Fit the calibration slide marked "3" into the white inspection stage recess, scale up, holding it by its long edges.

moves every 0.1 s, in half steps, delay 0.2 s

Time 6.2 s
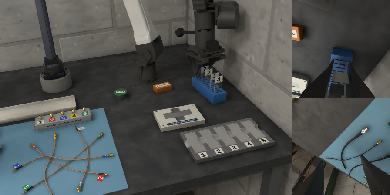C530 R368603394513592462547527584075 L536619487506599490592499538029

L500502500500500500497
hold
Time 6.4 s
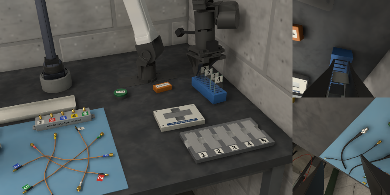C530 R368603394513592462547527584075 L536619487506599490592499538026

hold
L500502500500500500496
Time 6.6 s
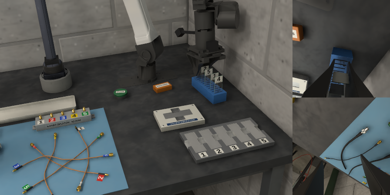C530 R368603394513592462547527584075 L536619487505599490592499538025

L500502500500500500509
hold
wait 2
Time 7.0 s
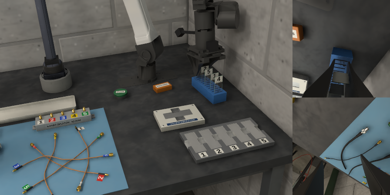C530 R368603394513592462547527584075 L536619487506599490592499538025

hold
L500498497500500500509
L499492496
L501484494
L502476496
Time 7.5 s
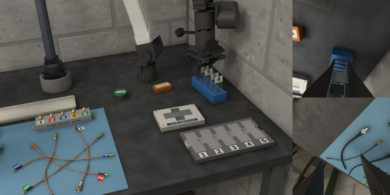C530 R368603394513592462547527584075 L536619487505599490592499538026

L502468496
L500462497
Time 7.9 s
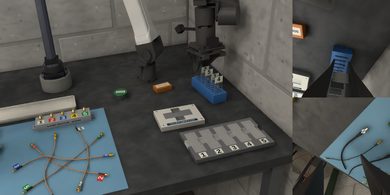C530 R368603394513592462547527584075 L535616486505599491592499538026

L482440483497508500500
L465446471496516501500
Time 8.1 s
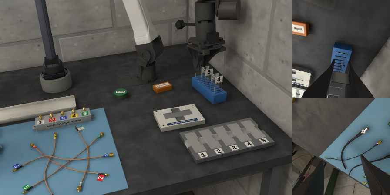C530 R368603394513592462547527584075 L536611487505599490592499538026

L463462458495532506500
L471476449495548509500
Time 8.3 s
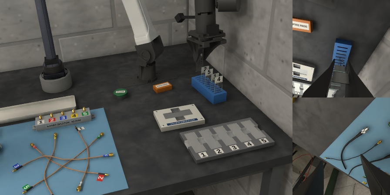C530 R368603394513592462547527584075 L534606485505599490593499536026

L480490445492556509500
L487500444490558507500
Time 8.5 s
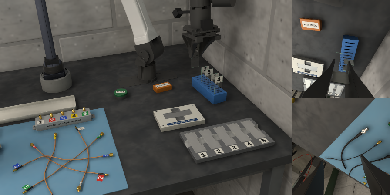C530 R368603394513592462547527584075 L531602481502599488596501527026

L487506444489558509500
L486508443489558509500
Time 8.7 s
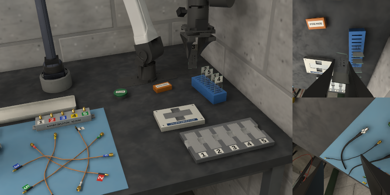C530 R368603394513592462547527584075 L529601476497599485600505508026

L483508442489558509500
L481506442487558510500
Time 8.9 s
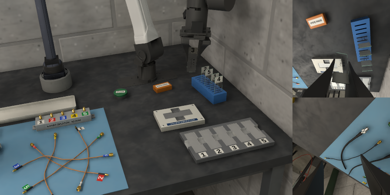C530 R368603394513592462547527584075 L527601471491598483599507488026

L477508440486556508500
L472508441486556508500
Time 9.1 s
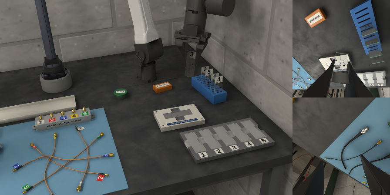C530 R368603394513592462547527584075 L526602465484597482594510469026

L466508443485556509500
L463508442483556511500
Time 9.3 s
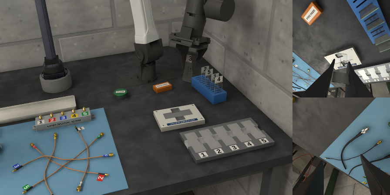C530 R368603394513592462547527584075 L523603460477596482586511451026

L458510442483556511500
L455512441483556511500
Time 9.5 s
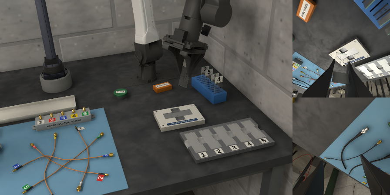C530 R368603394513592462547527584075 L520604454471594482575511434026

L451516442483556511500
L450520445483554511500
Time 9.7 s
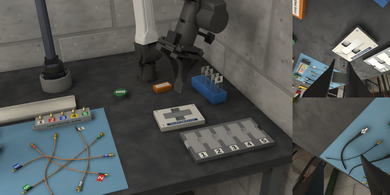C530 R368603394513592462547527584075 L516605449464592483560509421026

L460526460487540510500
L473530478492524506500
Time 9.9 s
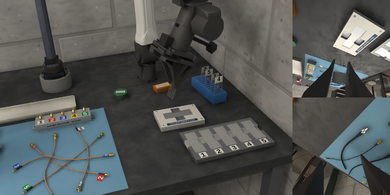C530 R368603394513592462547527584075 L511607444458589486544507410026

L485522491495512504500
hold
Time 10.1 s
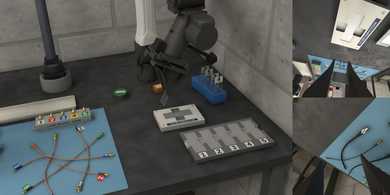C530 R368603394513592462547527584075 L507609439452587489529504404026

hold
hold
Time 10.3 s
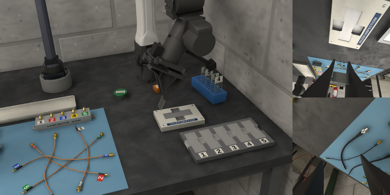C530 R368603394513592462547527584075 L505611438451587489525502403026

L496516498500502503500
L493528498
L490534500
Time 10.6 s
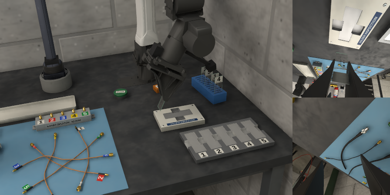C530 R368603394513592462547527584075 L505611438451586489525502403026

L496530501501502502500
L497524500
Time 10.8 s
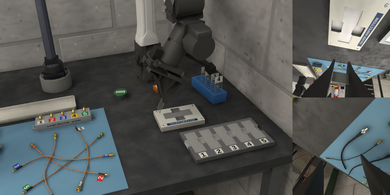C530 R368603394513592462547527584075 L505614438450586490524502403026

L500518500
L514512505503500488500
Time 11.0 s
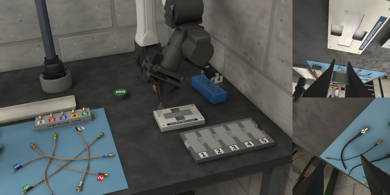C530 R368603394513592462547527584075 L504617439450586490524503403026

L526510508505500474500
L536512510508498464509
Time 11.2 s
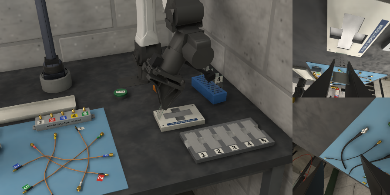C530 R368603394513592462547527584075 L505618439450586490524503403026

L536514510508498461500
L532516508508500461509
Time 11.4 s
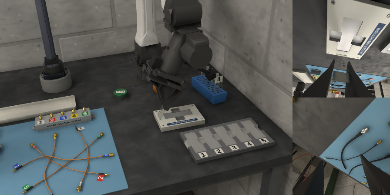C530 R368603394513592462547527584075 L506619439456589491524502403026

L532516508508500461500
L529518508511500461500
